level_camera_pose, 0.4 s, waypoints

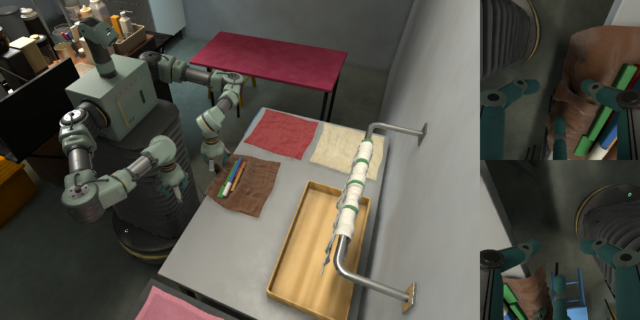R -281 935 713, 0 100 0, -43 -1 90, 59, tips 0 -38 147, 33 19 147, -33 19 147. L -144 967 872, 0 100 0, 91 0 40, 62, tips 0 39 147, 33 -19 147, -34 -20 146. Base. Camera 1769, -3 73 68, 100 4 0
R430734428500600500457499590059t500500500i500500500m500500500 L464742468500600500591500540062t500500500i500500500m500500500 B500500500

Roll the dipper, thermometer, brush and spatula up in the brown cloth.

L462733471502600500593498537073t500505500i505497500m495497500
